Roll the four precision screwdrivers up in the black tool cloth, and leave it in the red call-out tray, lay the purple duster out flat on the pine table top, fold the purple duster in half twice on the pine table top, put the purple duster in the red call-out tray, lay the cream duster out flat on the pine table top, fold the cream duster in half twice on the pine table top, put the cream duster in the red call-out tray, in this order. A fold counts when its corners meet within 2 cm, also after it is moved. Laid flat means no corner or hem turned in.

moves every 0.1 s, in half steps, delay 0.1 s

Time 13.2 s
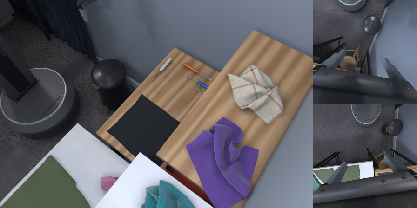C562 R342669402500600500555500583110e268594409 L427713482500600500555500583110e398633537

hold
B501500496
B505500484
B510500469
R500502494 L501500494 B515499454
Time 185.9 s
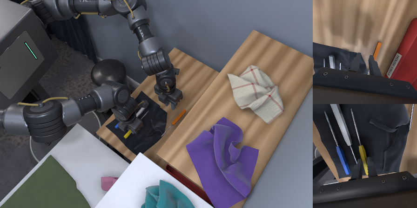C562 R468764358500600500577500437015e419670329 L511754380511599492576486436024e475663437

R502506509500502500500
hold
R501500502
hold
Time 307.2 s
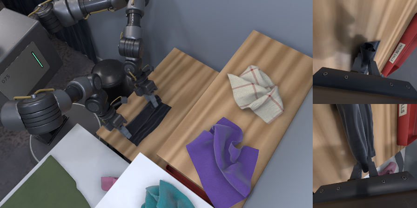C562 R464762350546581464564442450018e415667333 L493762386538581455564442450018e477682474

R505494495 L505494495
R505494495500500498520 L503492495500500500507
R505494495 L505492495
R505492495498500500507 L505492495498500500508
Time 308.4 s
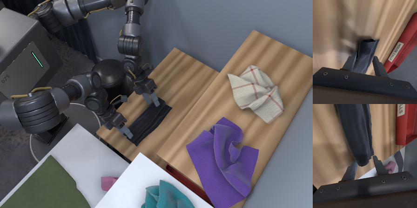C562 R463760351544583465565444449048e414664333 L491760387537582456565444449048e477680475

R483498512506500508500 L483498512506500508500
R485494511506500508497 L485496511506500508497
R490484508509500513500 L490486508512500511500e495468486
R495474505513500516500 L495474503517498513494
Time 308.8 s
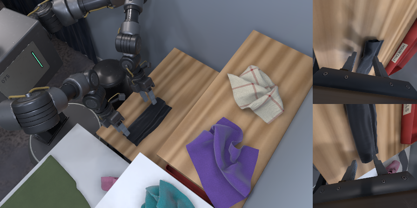C562 R460759354539587469568450446045e413662330 L488759390532586460568449447048e476677474

R500468498516500518497 L500466498521496516500
R506472493517500521494 L506470493523496516496
R519482488517500523496 L517480488524498519500
R533492484518500525495 L530492481524498520496
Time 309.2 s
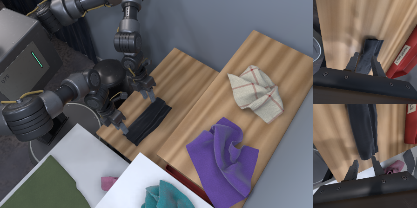C562 R460753353527594479574466442038e411660324 L488753389523594473574465442038e475668464

R541500477520500526500 L539500475526498521500
R544504474520500526496 L542504471526500521496
R544506474520500526500 L540504471526500521500
R539504477519500523500 L535504474524498520500
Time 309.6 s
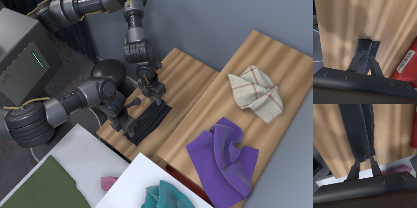C562 R467753350511599491578485439030e412664322 L495753385510599488578485439030e474667450

R526500486513500514500 L523502483514498512500
L510498492
hold
hold
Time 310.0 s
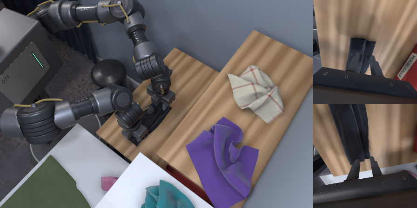C562 R473754346500600500579500438030e415669327 L500754381500600499579499438030e472669435

L500500500
R494504509500500500494 L492506506502500500494
R477510527 L475512518
R463514542 L462516529
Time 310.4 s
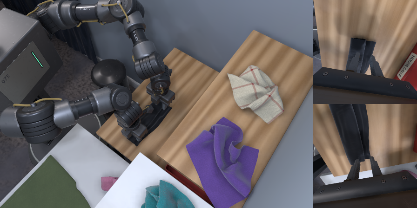C562 R472754348500600500579500438024e414668326 L499754382500600500579499438025e472669437

R460516545498500500494 L459516533500500500494e510500542
R470516536 L467518525e507502529
R483516518500500500494 L483518512502500500494e503502513
R492516506 L493516504
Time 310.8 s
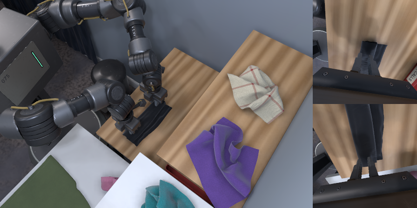C562 R465757356501600499579499438012e414669325 L492758388501600500579499438012e474669443

R498516501 L498514501
R498516501 L498514501
R500514502 L500514502
R502510499 L502512499
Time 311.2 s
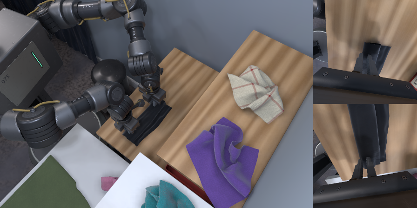C562 R464761356500600499579499438012e415671324 L491761388500600501579500438012e474671443

R508506494 L508506494
R508502492 L511502490
R511500490 L511502490
R513500491 L513502491
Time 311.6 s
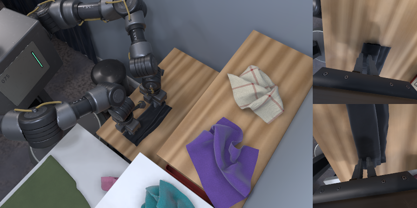C562 R466762355500600499579499438012e415672325 L493762387500600501579500438012e474672442

R513502491 L513502491
R513502491 L511502490
R511500490 L511502490
R513500491 L513502491
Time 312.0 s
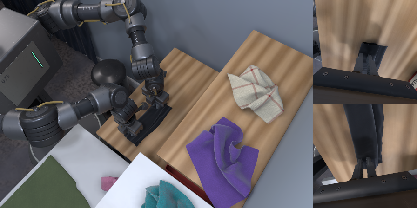C562 R468762353500600499579499438012e416673326 L495762385500600501579500438012e474672438

R513500491 L513502491
R513500491 L513500491
R511500490 L511500488
R511500490 L509502490
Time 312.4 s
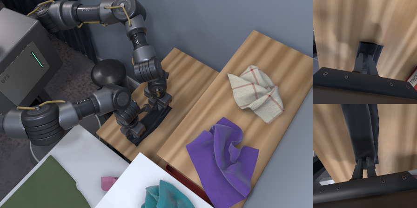C562 R471762351500600500579499438012e416673327 L498762383500600501579500438012e473673436

L505502495
hold
hold
R505502497 L505502495
